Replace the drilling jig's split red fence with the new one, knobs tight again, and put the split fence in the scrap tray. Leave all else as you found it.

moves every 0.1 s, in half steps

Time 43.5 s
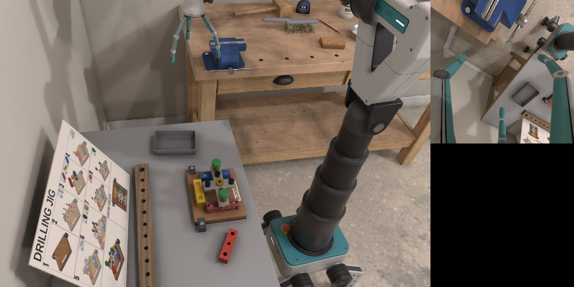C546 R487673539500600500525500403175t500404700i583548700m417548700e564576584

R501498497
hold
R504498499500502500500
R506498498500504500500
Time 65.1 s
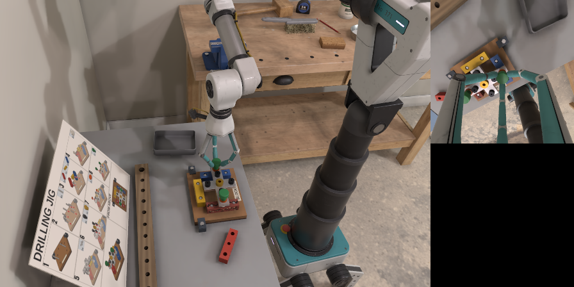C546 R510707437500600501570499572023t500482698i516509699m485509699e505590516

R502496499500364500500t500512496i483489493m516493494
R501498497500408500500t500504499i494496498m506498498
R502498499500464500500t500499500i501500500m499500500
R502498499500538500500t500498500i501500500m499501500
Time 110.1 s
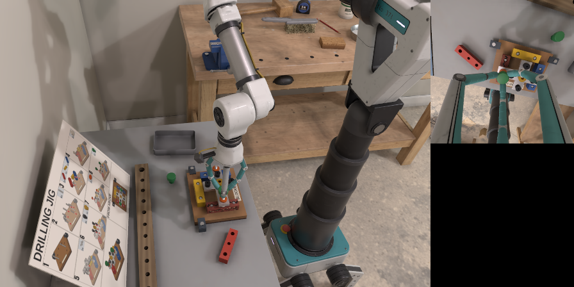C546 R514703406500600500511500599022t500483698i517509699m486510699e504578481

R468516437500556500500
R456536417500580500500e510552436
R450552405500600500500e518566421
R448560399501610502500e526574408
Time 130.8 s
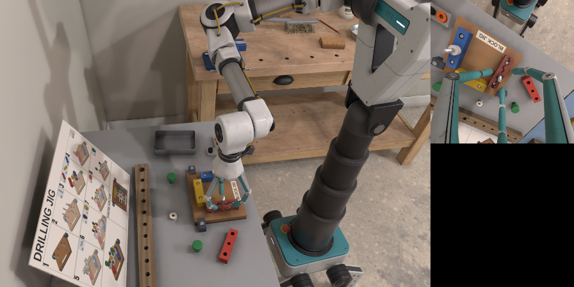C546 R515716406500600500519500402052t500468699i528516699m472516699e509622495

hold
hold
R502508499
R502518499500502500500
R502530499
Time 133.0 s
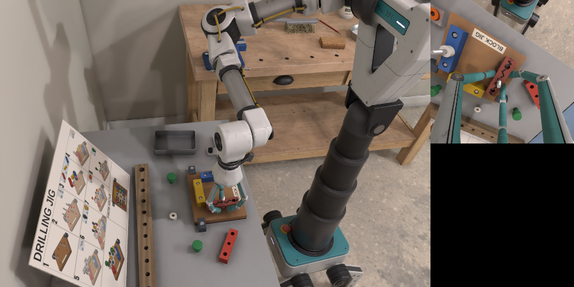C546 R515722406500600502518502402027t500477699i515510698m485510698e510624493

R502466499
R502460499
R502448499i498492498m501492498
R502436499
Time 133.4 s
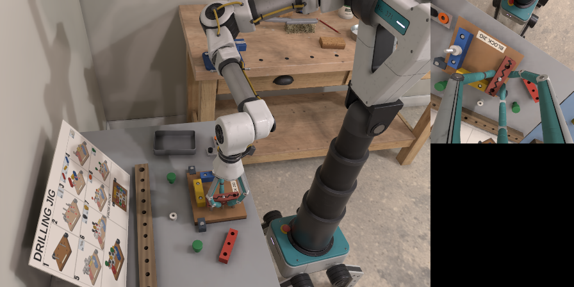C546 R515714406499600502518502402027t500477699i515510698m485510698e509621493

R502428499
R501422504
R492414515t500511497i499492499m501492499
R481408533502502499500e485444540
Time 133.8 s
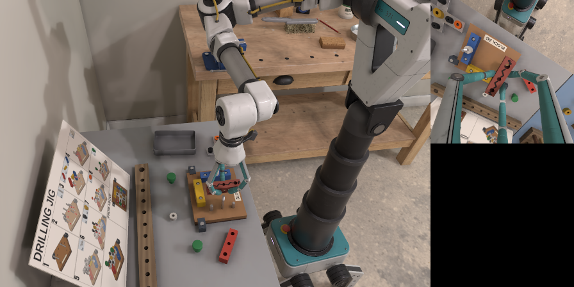C546 R514700408499600502518502402027t500476699i515510698m485509698e506614495

R464420561500504500500e490444568
R451442586500506500500
R440472604500506500500
R432496613502506499500
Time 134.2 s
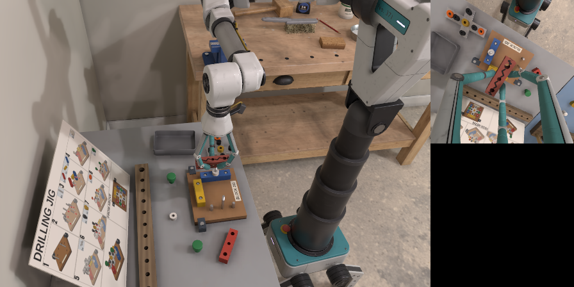C546 R505691423499600502514502401027t500476699i515509698m485509698e506606510

R431516615502506499500
R431528615502506499500
R433540615502506499500e531498593
R434546612500506500500
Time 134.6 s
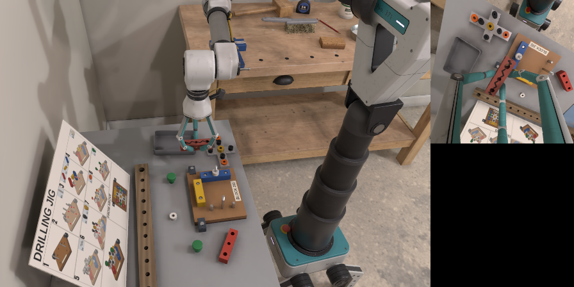C546 R492697444500600502511502401027t500476699i515509698m485509698e510605529

R435552608501506502500
R437556607501506502500
R439560602503506501500
R444560597501506502500
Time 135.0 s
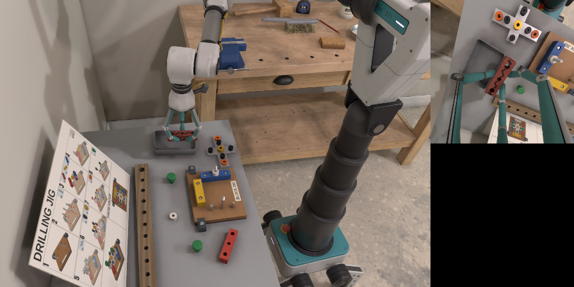C546 R480707464500600502507502400027t500476699i515509698m485509698e516607541

R452556582501506502500e523510533
R463550564e515508521
R476538539
R489528520
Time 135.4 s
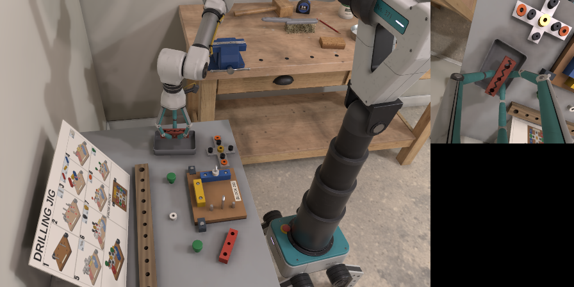C546 R474716475500600502505502400027t500476699i515509698m485509698e519609545

R498514507
hold
hold
Rt500512496
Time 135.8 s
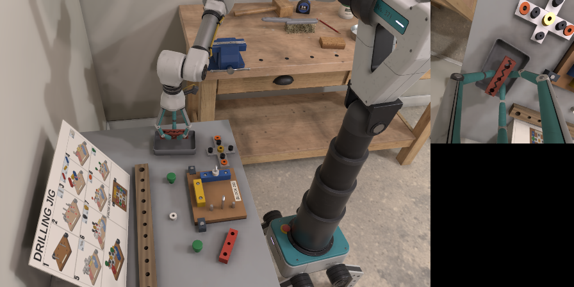C546 R473718475499600502505502400027t500476699i515509698m485509698e520610545

hold
R501500497
R502506499
R502514499
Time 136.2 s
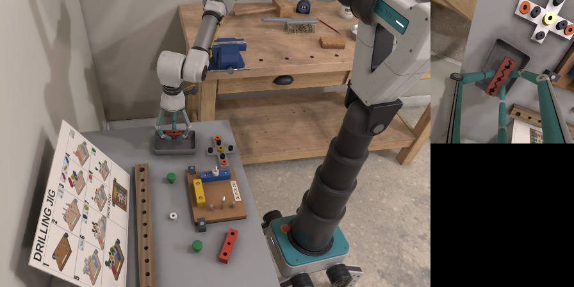C546 R473719475499600502505502400027t500476699i515510698m485509698e520610545

R501524502
R501530502
R499532503
R501532502
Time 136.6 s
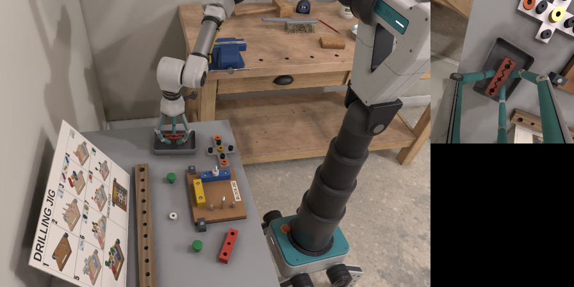C546 R473724476499600502505502400027t500476699i515510698m485509698e520613544

R501528502
R501522502
hold
hold
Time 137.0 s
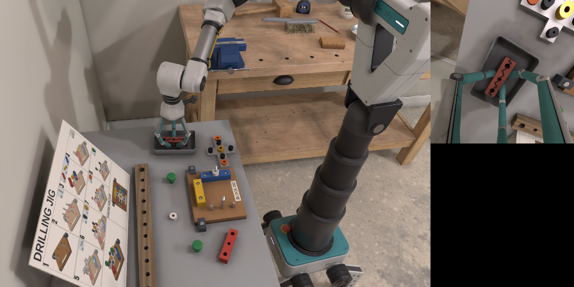C546 R473728476499600502505502400027t500476699i516510698m485509698e520615543

hold
hold
Rt500506499i500496500m500496500
Rt500501500i500500501m500500501
Rt500499500i501500500m499500500
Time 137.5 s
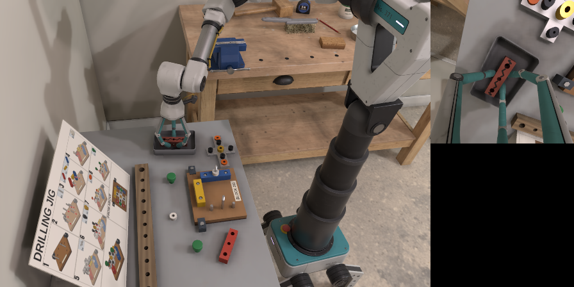C546 R473728476499600502505502400028t500475699i516510699m485510699e520615543

Rt500499500i502501500m498501500
Rt500498499i503501499m497501499
Rt500498500i503501500m497501500
Rt500494500i508504500m493503500
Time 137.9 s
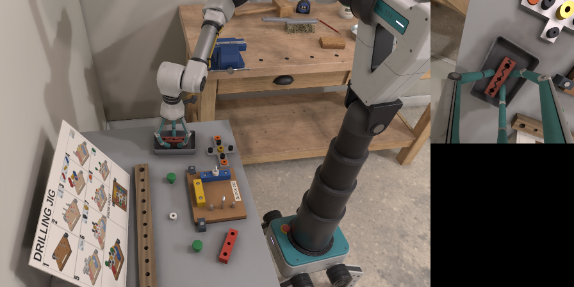C546 R473728476499600502505502400034t500473699i519512699m482511698e520615543

Rt500496501m493504501
Rt500498500i506503501m494503501
hold
R504492499m498501501
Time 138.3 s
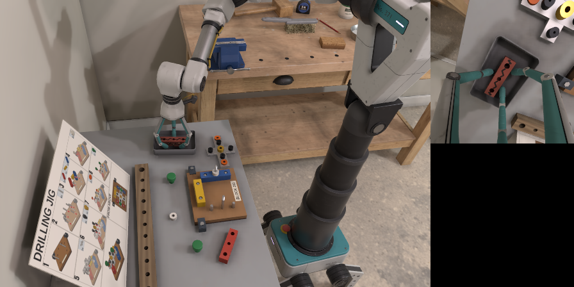C546 R473728476499600502505502400047t500469699i526515699m475515699e520615543

R504478499
R501458497
R503440497
R510422484499494498500t500498500i502501500m498501500e495462510
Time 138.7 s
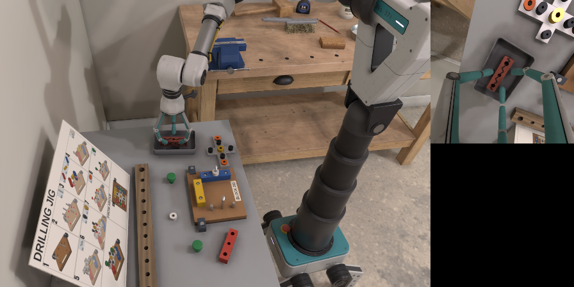C546 R473721476499600502505502400048t500469699i526515700m474515700e520612544

R519404465499488498500
R531402438500478500500
R544414411500470500500
R555434393500464500500
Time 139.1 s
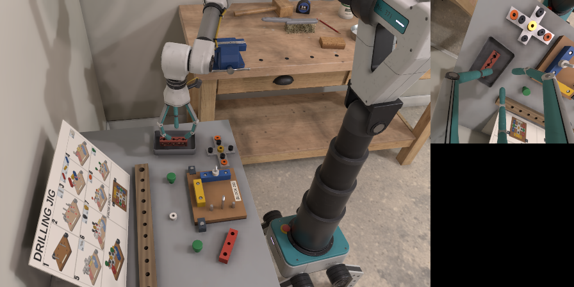C546 R478705464499600502519502402052t500468699i528516700m472516700e518606543

R560452381499462498500
R564468374499462498500e462496424
R565480371499462498500
R565492371500462500500
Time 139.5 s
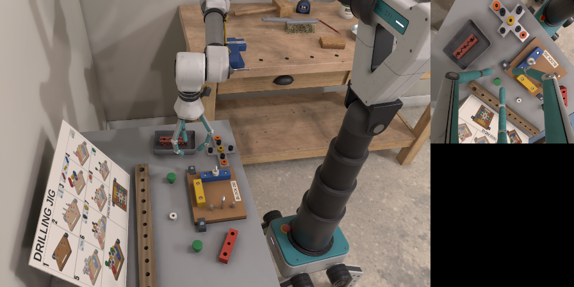C546 R489700442499600501542502409052t500468699i528516700m472516700e511605530

R565502371500462500500
R563508372500462500500
R563512372499462498500e482518388
R565518373499460498500e488516386
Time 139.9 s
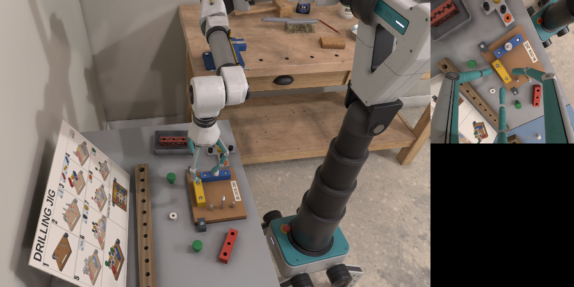C546 R500702419499600502562502422052t500468699i528516700m472516700e506609510

R564524374497460499500e496518384
R564530376498462501500
R562534376498462501500
R562540381498462501500
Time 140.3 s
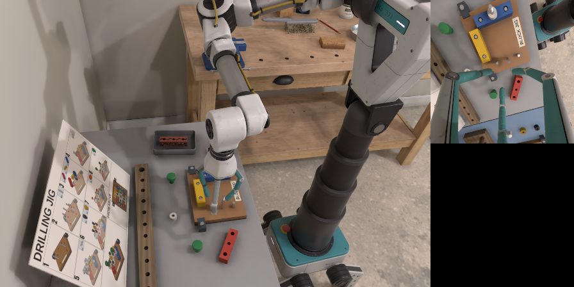C546 R511708397500600501579501439052t500468699i528516700m472516700e506612488

R559546386497462499500
R550550399498462501500
R542552418498464501500
R529548445500470500500
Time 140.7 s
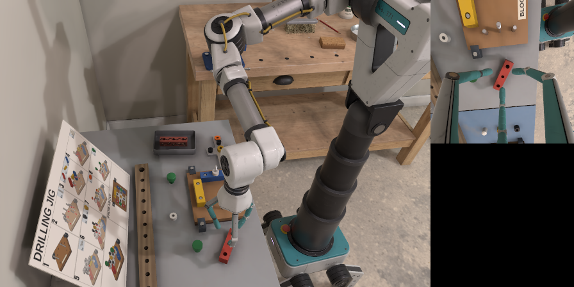C546 R519717380500600501591500459052t500468699i528516700m472516700e512618469

R518538469500478500500
R509524487498488501500
R503512495498494501500
hold
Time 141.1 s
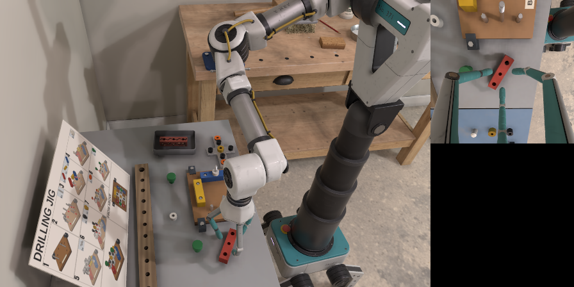C546 R521721377500600500594500466052t500468699i528516700m472516700e514621464

hold
hold
R504508499
R504518499e503504495
R504530499
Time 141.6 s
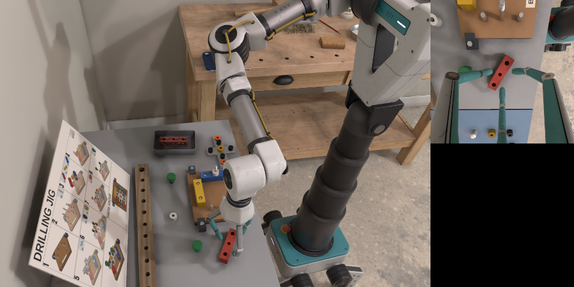C546 R521723377500600500594500467052t500468699i528516700m472516700e515622464

R502532499
R502530499
R502524499t500502500i498498500m503498500
R502514499t500508500i493496500m508495500
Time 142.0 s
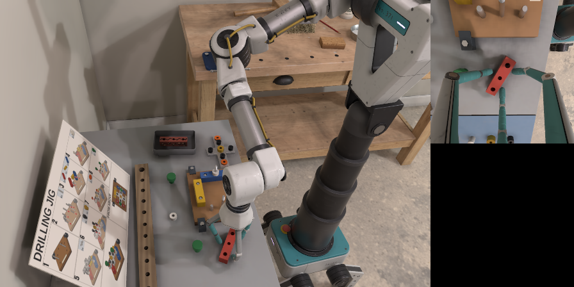C546 R521728377500600500594500466051t500468699i527516700m473516700e516624463

Rt500511500i490494500m511494500
Rt500511500i489494500m511494500
Rt500510500i496497500m505497500
Rt500498500i499499500m499499500
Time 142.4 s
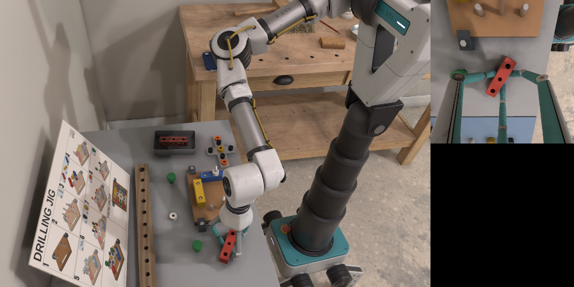C546 R521729377500600500594500466030t500477700i518512700m483512700e516625463

Rt500504498i495495497m505494497
Rt500508497i489491496m511491496
Rt500512497i489492496m513492496
Rt500512497i492493498m509493497
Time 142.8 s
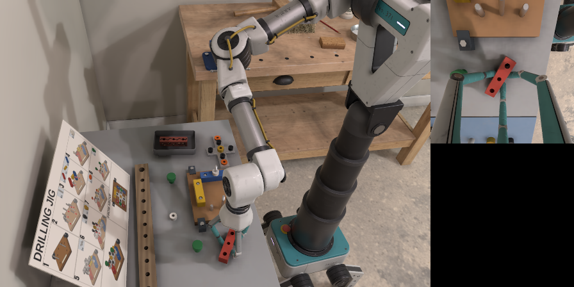C546 R521729377500600500594500466024t500476699i513510698m488510699e516625463

R502496499t500511497i496493498m504493498
R503488501500502500500i497492498m502491498
R500474506500506500500i498492498
R498456521500518500500
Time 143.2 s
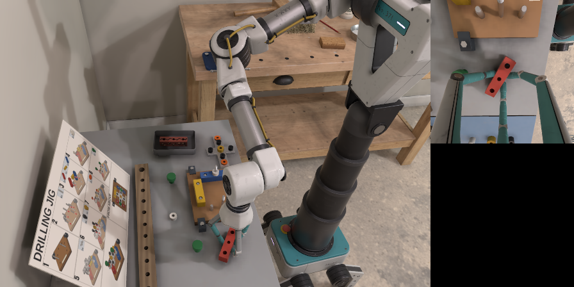C546 R521728377500600500594500465023t500476699i512509698m489509699e515624464

R493440538500534500500i493494497m507493497
R491432553500552500500
R489432560500568500500
R491434566502578499500e477480574
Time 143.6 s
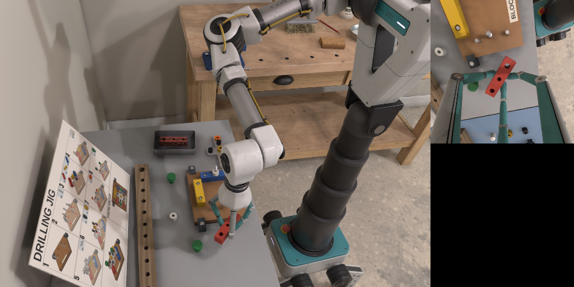C546 R519717386500600500580500440022t500477699i511510698m490510698e511621475

R491436566502582499500e481482573
R490440568502582499500i496493498e484484578
R488450571502578499500e490492576
R489466566502566499500e495496571
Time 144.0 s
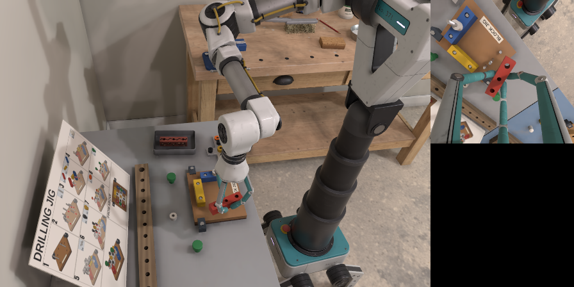C546 R517706398500600500541500409022t500477699i510510698m490510698e508618489

R494486554502552499500
R497504532500532500500m505492497
R500514515
R501512502
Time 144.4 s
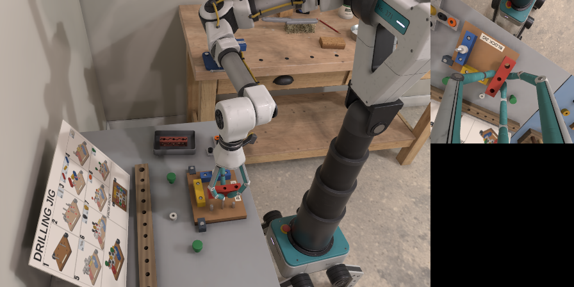C546 R516706406500600499518499402022t500477699i510510698m490510698e508619496

R502506499502500499500
hold
Ri496492498m504491497
hold
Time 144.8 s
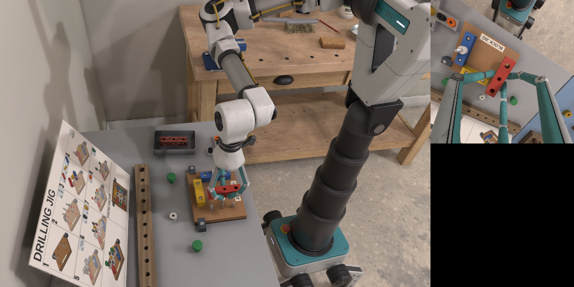C546 R515707406501600500518500402022t500476699i511510698m490510698e508619496

hold
R503502497505502503500
R503506495509502503500
R502510493
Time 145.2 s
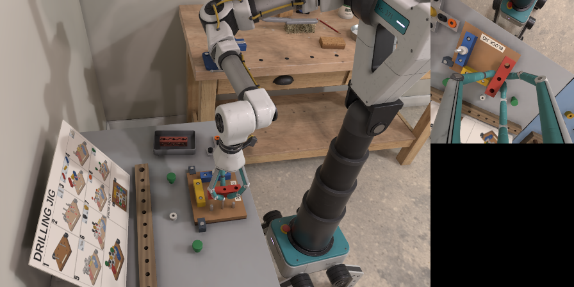C546 R516707406500600503518503402022t500476699i510509698m490509698e508620494

R503510495505500503500
R502512499
R502512499
R502512499i497492498
